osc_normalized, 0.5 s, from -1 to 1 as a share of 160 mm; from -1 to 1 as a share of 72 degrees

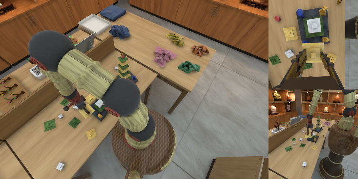R 487 -11 927, 0 1 -100, -95 30 1, 52. Base. Camera 7 132 1829, 21 -45 -87, -90 -43 0

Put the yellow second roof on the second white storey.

[-0.239, -0.564, 0.076, 0.003, -0.003, 0.066, 0.35, 0.000, 0.000, 0.000]
